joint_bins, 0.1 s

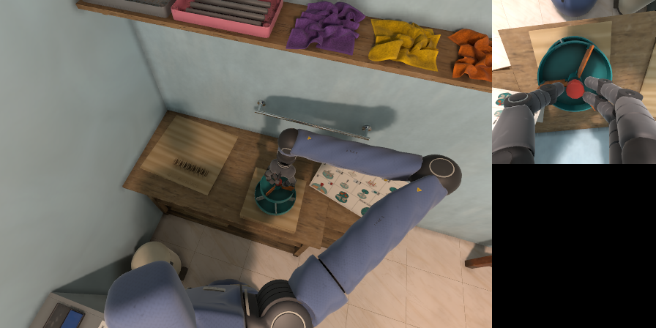R joints 118 59 -122 127 -76 6 98, 595 -360 271, 1 1 -100, 55 83 1, 35, tips 0 -29 177, 15 28 178, -15 28 178. Torso joints 733. Base. Camera 108 -148 1371, 48 -5 -88, -11 -99 0

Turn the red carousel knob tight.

129 127 127 128 128 128 93 60 128 128 128 128 128 128 128 128 128 128 128 128 128
